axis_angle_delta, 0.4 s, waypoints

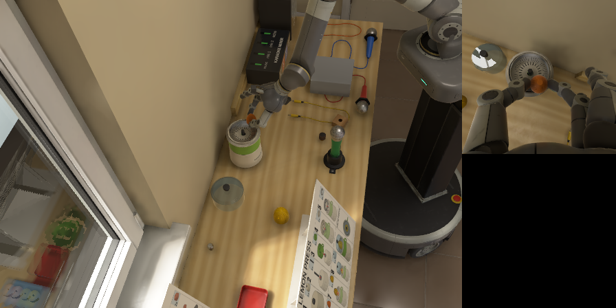R 674 -164 212, 58 -20 -79, -29 -96 3, 31, tips 0 -28 175, 30 96 176, 0 26 178, -30 95 176. Base. Camera 997 915 1595, -11 -56 -82, -93 34 -11

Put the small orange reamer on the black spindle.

position: 3.9 1.0 -0.9; rotation: 0.00 0.01 -1.00 0.5; gripper: 1.6; thumb: 0.0 2.5 -1.0; index: 0.0 -0.1 0.0; middle: 0.0 -3.9 -1.8; ring: 0.0 0.0 0.0
